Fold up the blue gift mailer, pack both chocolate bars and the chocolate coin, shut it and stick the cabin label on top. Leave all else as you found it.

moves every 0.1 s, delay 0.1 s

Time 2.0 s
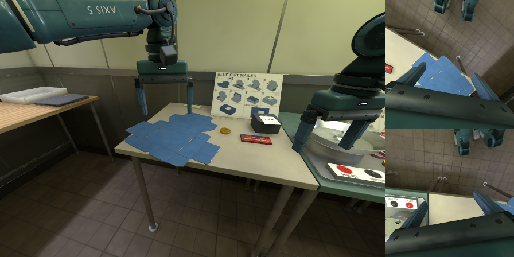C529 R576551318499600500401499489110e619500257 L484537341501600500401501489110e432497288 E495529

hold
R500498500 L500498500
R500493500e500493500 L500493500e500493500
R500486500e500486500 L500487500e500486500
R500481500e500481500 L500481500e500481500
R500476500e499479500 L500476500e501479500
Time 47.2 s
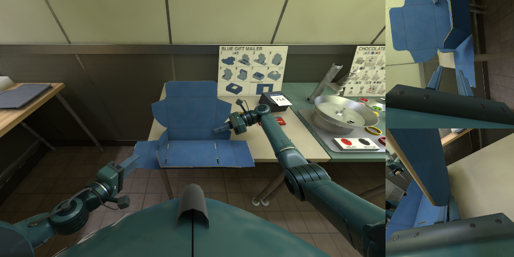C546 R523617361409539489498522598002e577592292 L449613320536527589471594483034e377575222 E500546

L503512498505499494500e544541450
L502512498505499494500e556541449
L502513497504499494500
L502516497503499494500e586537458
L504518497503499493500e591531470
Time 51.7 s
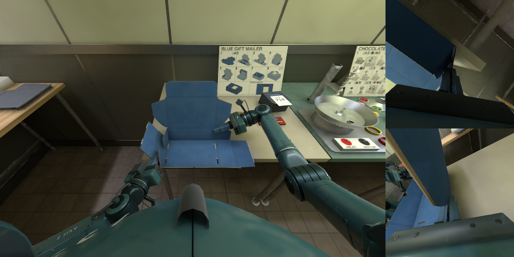C546 R523617361409539489498522598002e577592292 L465619327511535593406535498007e395600236 E500546

L495502499500500488517
L492502488500500484500
L491501477501500487500
L486500477502499489500e484481475
L480499484503498488497
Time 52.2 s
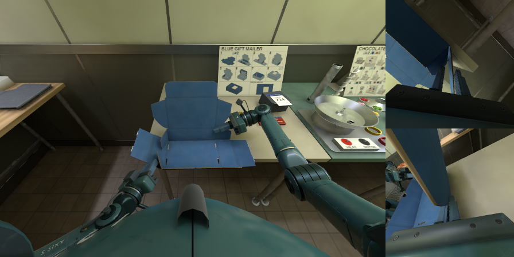C546 R523617361409539489497521598002e577592292 L461619320518531593416555498024e389593226 E500546

L469499493504497483500
L461500498505496478493
L462504500505496478500
L469507501504497482500
L482505502502498490500e506500484
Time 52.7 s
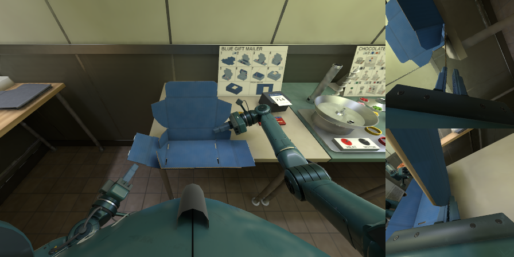C546 R523617361409539489497522598002e577592292 L443620317520516597439579499015e384582214 E500546

Le517511477
Le526516472
L500500500e530516472
Le533516473
L499500501e535517476
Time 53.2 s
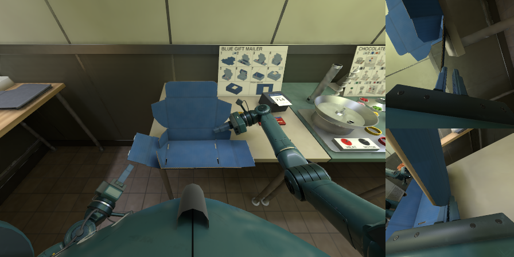C546 R523617361409539489498522598002e577592292 L441621318520515597442581499015e397589201 E500546

L499500501e537516478
Le540515481
Le539513485
hold
hold
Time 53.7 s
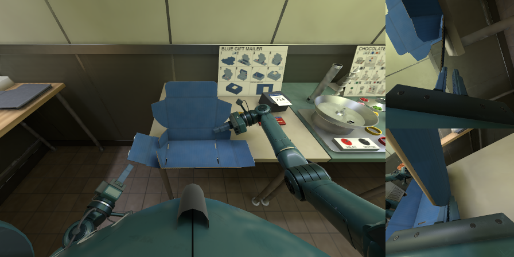C546 R523617361409539489498522598002e577592292 L441621318520515597442582499015e415596192 E500546

L499501501e508502498
L499501501500499500500e509503498
L500500500
hold
hold
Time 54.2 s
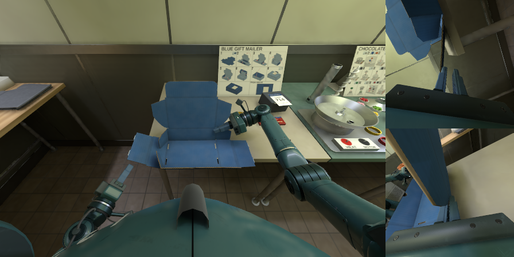C546 R523617361409539489498522598002e577592292 L441621317519515597442581499015e416596192 E500546

L499504502500500500486e506503500
L496514503e517509500
L495518510e514512507
L496512523
L498505528
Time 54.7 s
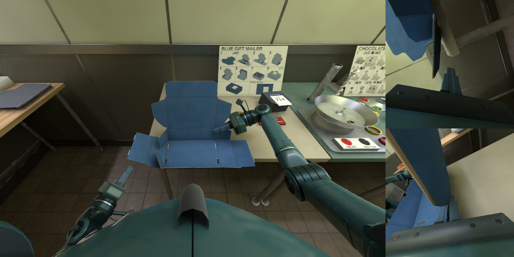C546 R523617361409539489498522598002e577592292 L439626322519514597442582499000e419601196 E500546

L499501518
hold
hold
hold
hold
L506486499501499496512
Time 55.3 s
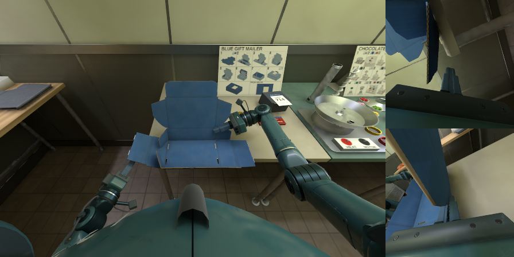C546 R523617361409539489498522598002e577592292 L439626327519515597442582499000e416602201 E500546

L511472498502497492528
L515470498502495492500
L517475500502495493532
L523478501502497495500e502504506
R500505500501500499500 L530479501501499498528e495504512
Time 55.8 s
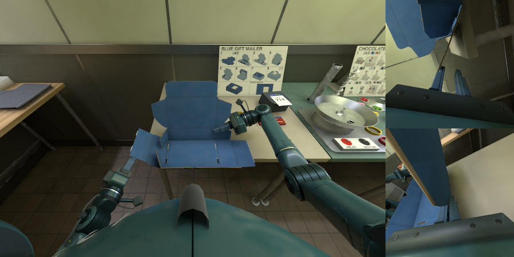C546 R523617361408539489498522598002e577592292 L446614326514510598452588498034e416602201 E500546

R499505497505500499500 L535484501
R499505494509500498500 L537491501500500500523
R499505493511501498500 L537499501
R499505493510500498500 L535505500e527512504
R499505494506500499500 L522506500e508506507
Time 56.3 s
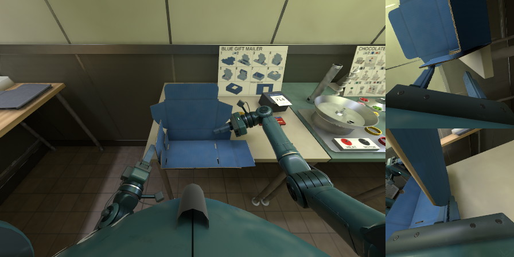C546 R523616359408540495498508600002e580597287 L465609327514509599453588499070e424608206 E500546

L508503500e486501512
Le475498516
L501501500500500500508e474497518
R499505496502500499500 L502504501506498501500e492500509
R499505493506500499500 L504507502512495502500e511505502
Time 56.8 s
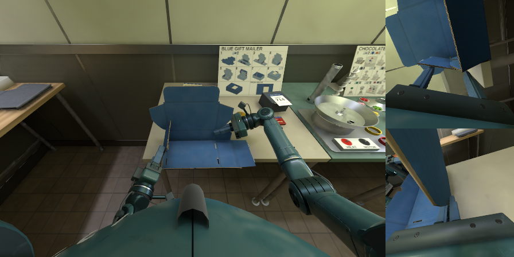C546 R524616358408540496498504600002e580598285 L469610327513508599453588499078e417608212 E500546

R499505493506500499500 L506507501510496502500e513505500
Le506502500
hold
hold
L501501508499499502500
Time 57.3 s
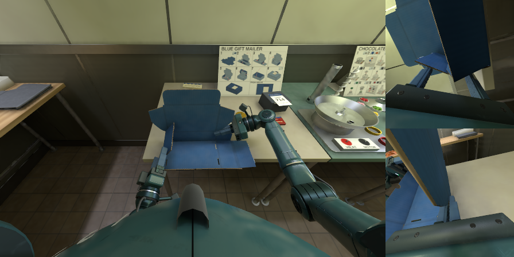C546 R524616357408540499498497600002e581599283 L471611327508497600451587507078e420609212 E500546

L502502516498498504500
L502502521498498505500
L502503521498499506500
L502503521498500507500
L502503520498500507500
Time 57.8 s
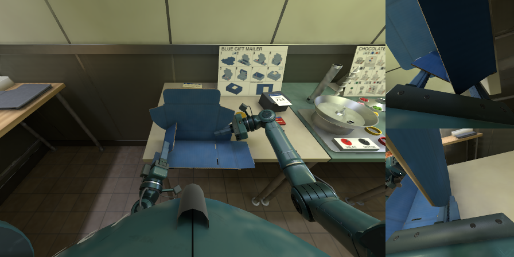C546 R524616357408540500499497600002e581599282 L471612335506499600445583504078e425613219 E500546

L501502513
hold
L500502502
hold
L500502501499500501496
L501503501497500504500
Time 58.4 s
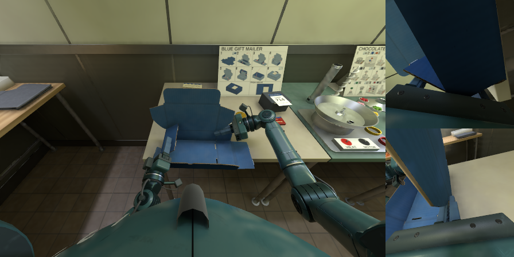C546 R524616357408540500499497600002e581599282 L472612339506500600441581504078e426613222 E500546

L503505501495500509496
L504507501493500513500e493500510
L504508500492500514496e492500512
L504508500491500514500
L503509499489501513495
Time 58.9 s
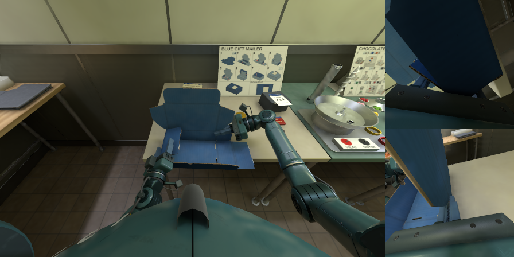C546 R524616357408540500499497600002e581599282 L473614339505511599427569496068e423613226 E500546

L502508499488501512500
L501508498488502511496
L502509498487502510500
L502509498487502510493
L501509499486502510500
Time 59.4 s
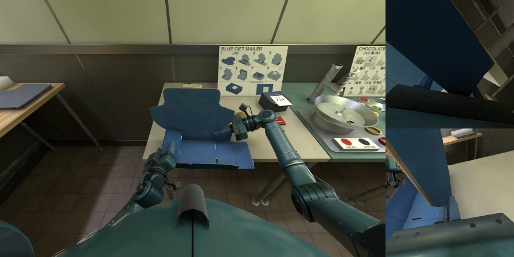C546 R524616357408540500499497600002e581599282 L474616339503531595416552486056e421613233 E500546

L499510500485502510494e497499522
L498512501484502509500
L497514502484502509490
L497516503483503509500
L496517505483504510490
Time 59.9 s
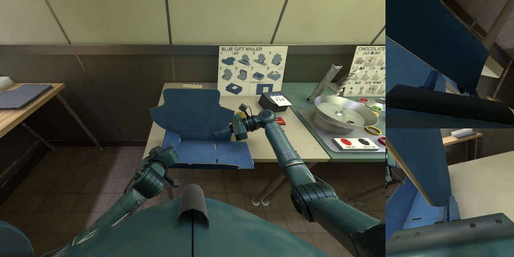C546 R523616357408540500499497600002e581599283 L474617339503551586409536481046e420613245 E500546

L494519507483504511490
L493521509484503512490
L493522508486502510490
hold
hold
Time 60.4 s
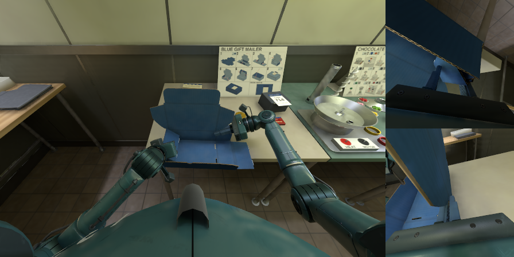C546 R523616358408540501500497600002e581600283 L474617341505567574404523485040e420612254 E500546

L494521505495497506490
hold
hold
L497512502503497499510
L499504498511496494515
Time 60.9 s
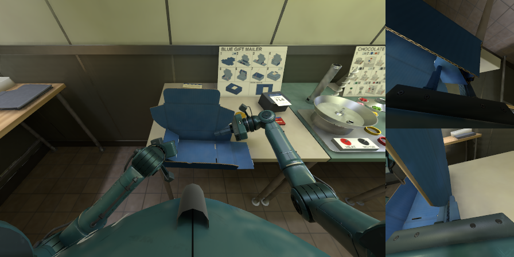C546 R523616357408540501500497600002e581600283 L474617341503566575404522485039e420612253 E500546

R498505500498498499500 L500503497514494493500
L499502498515494494514
R499505500497499499500 L498502498515494494500e499501474
R499505500497499499500 L498502498514495493505
R499505500 L499500499513496492500
